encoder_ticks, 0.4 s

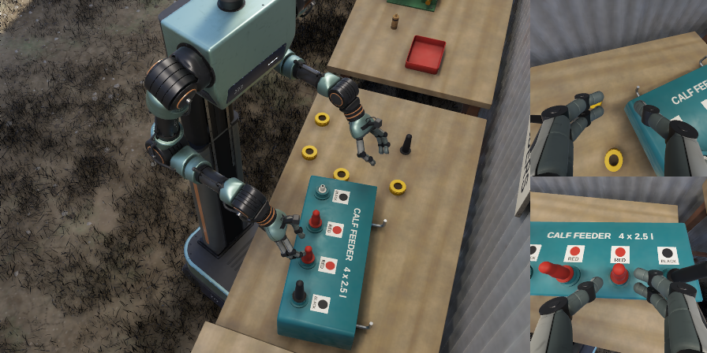R joints -22 0 121 19 -69 55, 412 -164 229, 50 31 -81, 53 -85 0, 42, tips 0 -31 146, 12 29 147, -12 29 147. L joints -31 1 125 1 -54 91, 400 240 232, 65 0 -76, 0 -100 0, 41, tips 0 30 146, 12 -29 147, -12 -28 147. Torso joints 917. Base. Camera 901 -812 1685, -40 43 -81, 75 66 -3
1801,2043,3424,2266,1263,2678,42,0,-31,146,12,29,147,-12,29,147,1697,2061,3475,2056,1431,3080,41,0,30,146,12,-29,147,-12,-28,147,917,0,0,2048

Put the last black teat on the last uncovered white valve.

1787,2040,3435,2252,1272,2699,42,0,-31,146,12,29,146,-12,29,147,1694,2080,3469,2050,1440,3114,46,0,33,146,12,-33,147,-12,-32,147,917,0,0,2048
